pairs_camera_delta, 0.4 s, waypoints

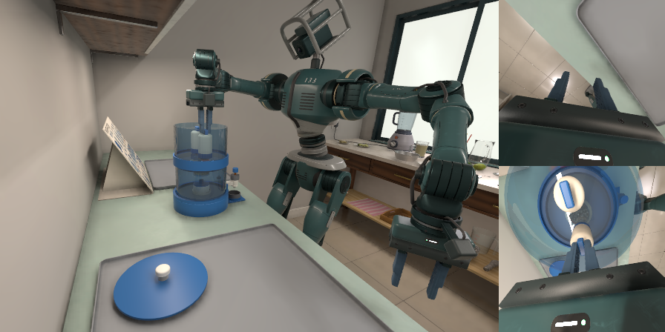R -145 -120 790, -6 96 29, 87 -9 48, 11. L 308 222 452, -7 96 28, -88 -19 44, 46. Base. Camera 407, 6 -96 -28

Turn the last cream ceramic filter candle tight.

R: position x=+0 y=+0 z=+0 rotation rx=+1.0 ry=-17.3 rz=-5.1 grip=+32 | L: position x=+0 y=+0 z=+0 | base forward=+0 left=+0 turn_left=+0.0
